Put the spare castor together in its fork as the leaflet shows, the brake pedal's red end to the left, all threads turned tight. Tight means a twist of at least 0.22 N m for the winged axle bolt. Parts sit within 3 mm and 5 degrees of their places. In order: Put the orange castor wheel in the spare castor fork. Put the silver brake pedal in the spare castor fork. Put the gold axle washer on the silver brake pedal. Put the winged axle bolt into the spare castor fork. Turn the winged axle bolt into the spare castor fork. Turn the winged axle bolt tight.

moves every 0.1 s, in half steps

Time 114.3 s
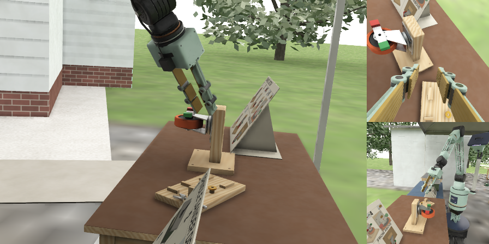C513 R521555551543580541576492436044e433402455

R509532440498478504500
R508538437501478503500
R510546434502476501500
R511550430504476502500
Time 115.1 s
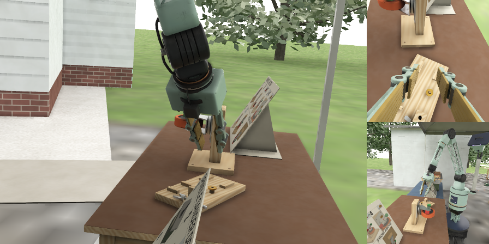C513 R527576520523576560594497467044e457406441

R511556441510484503500
R507546452507490503500
R506532469504494502500
R502518483502496501500
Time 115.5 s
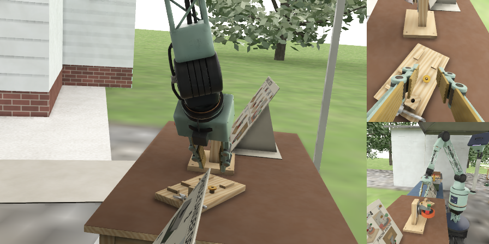C513 R528585511518573567597500475044e473413437

R501510494
hold
hold
hold
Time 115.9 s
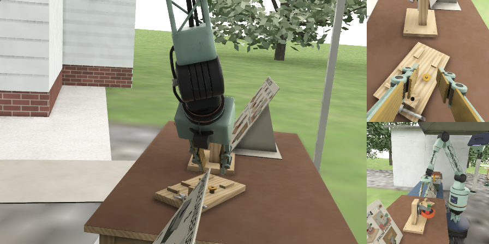C513 R528585510517573567597500475044e474414437

R501506503
R502514505
R504526511
R504534515
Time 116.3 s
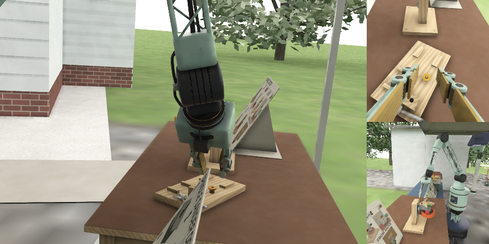C513 R529589512517573566597500475044e477416439

R503540517
R504534515
R504526511498500499500
R503520508
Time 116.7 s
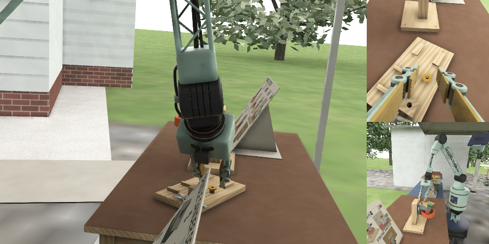C513 R530597515517573566597500475044e483422443

R501516507
R502512505
R501506503
hold
